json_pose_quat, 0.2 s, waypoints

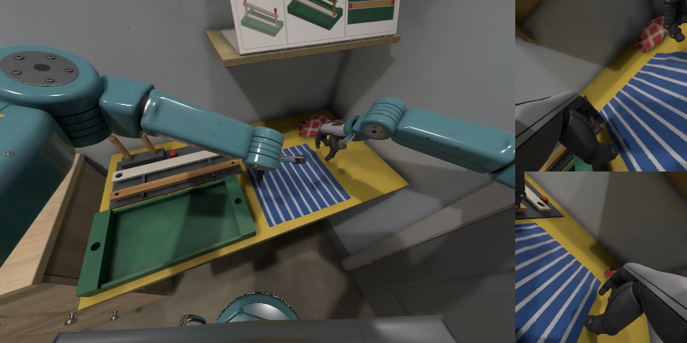R 588 -239 62, 0 0 -100, 96 29 0, 27, tips 15 18 124, 15 76 125, 7 44 74. L 512 -9 62, 0 0 -100, -97 -25 0, 28, tips 15 -17 124, 16 -77 126, 6 -44 75. Base. Head -2 52. Camera 183 -3 481, 62 -2 -79, -4 -100 0
{"right": {"position": [0.588, -0.239, 0.062], "rotation": [0.002, 0.598, 0.802, 0.001], "gripper": 0.027, "thumb": [0.015, 0.018, 0.124], "index": [0.015, 0.076, 0.125], "middle": [0.007, 0.044, 0.074]}, "left": {"position": [0.512, -0.009, 0.062], "rotation": [0.000, -0.790, 0.613, -0.001], "gripper": 0.028, "thumb": [0.015, -0.017, 0.124], "index": [0.016, -0.077, 0.126], "middle": [0.006, -0.044, 0.075]}, "base": [0.000, 0.000, 0.000], "head": [-0.035, 0.908]}

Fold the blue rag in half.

{"right": {"position": [0.575, -0.243, 0.062], "rotation": [-0.001, 0.587, 0.809, -0.001], "thumb": [0.015, 0.017, 0.124]}, "left": {"position": [0.500, -0.013, 0.062], "rotation": [-0.002, -0.792, 0.610, 0.001], "index": [0.016, -0.076, 0.126]}, "head": [-0.035, 0.906]}
